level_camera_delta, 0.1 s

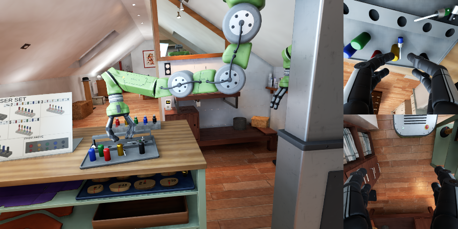R 577 242 957, 0 100 0, -100 0 -3, 126, tips 18 -74 147, 18 74 147, -18 74 147, -18 -74 147. L -230 287 767, 10 96 -25, 93 0 36, 23, tips 18 20 147, 18 -20 146, -18 -32 147, -18 32 147. Base. Camera 369, -2 25 97, 100 7 0

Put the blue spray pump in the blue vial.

R500500500500500500500 L499521500500500500499t500500499i500500500m500500500r500500500 B500500500
